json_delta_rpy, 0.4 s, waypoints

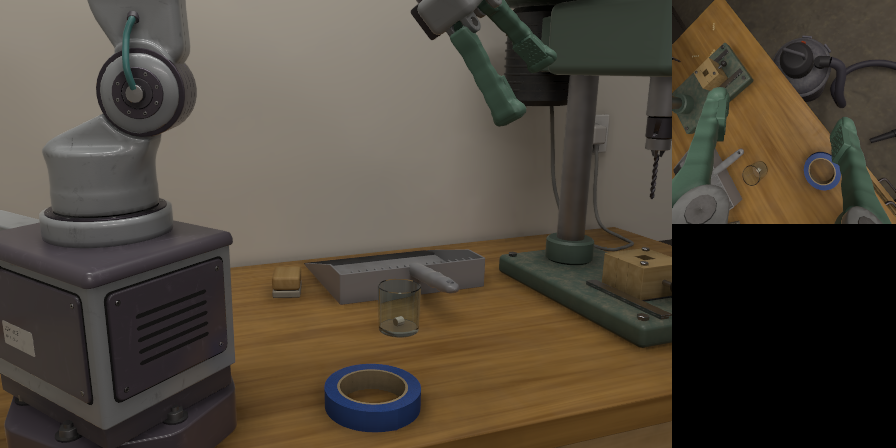R 254 -320 1257, 39 -49 -78, -91 -8 -40, 100. Camera -352 -541 1275, 78 58 -25, 59 -81 -1

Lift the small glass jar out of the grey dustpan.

{"arm": {"position": {"x": 7.7, "y": 16.5, "z": -9.7}, "rotation": {"roll": 1.6, "pitch": 1.2, "yaw": 1.0}}}
